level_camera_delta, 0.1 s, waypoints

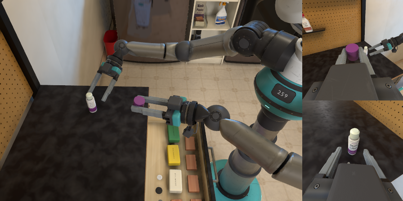R -221 727 682, -43 49 -76, -87 0 49, 62. L -37 539 471, -93 15 35, 35 -1 94, 32. Camera 949, 0 74 67, 100 0 0

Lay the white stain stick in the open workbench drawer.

R481507467500501500500 L500500500500500498468
